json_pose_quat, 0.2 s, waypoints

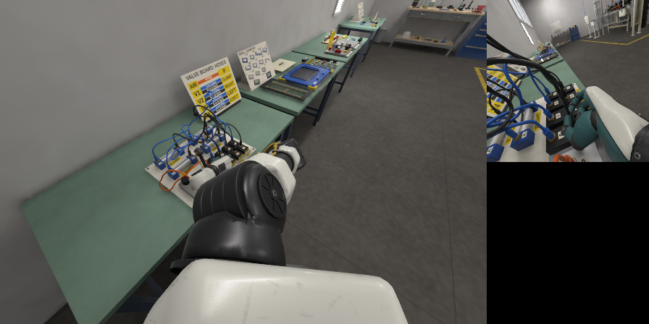R 159 -612 87, 36 -75 -55, -90 -44 1, 0, tips 18 41 105, 19 57 106, 7 45 63, -10 43 56, -22 42 51. Base. Head -85 49. Camera -4 -83 680, 6 -65 -76, -100 -9 0
{"arm": {"position": [0.159, -0.612, 0.087], "rotation": [0.255, 0.747, -0.464, 0.403], "gripper": 0.000, "thumb": [0.018, 0.041, 0.105], "index": [0.019, 0.057, 0.106], "middle": [0.007, 0.045, 0.063], "ring": [-0.010, 0.043, 0.056], "little": [-0.022, 0.042, 0.051]}, "base": [0.000, 0.000, 0.000], "head": [-1.482, 0.853]}

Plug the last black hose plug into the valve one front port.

{"arm": {"position": [0.159, -0.612, 0.085], "rotation": [0.255, 0.746, -0.464, 0.403], "gripper": 0.002, "thumb": [0.017, 0.032, 0.108], "index": [0.018, 0.063, 0.107], "middle": [0.007, 0.043, 0.071], "ring": [-0.010, 0.041, 0.064], "little": [-0.021, 0.040, 0.056]}}
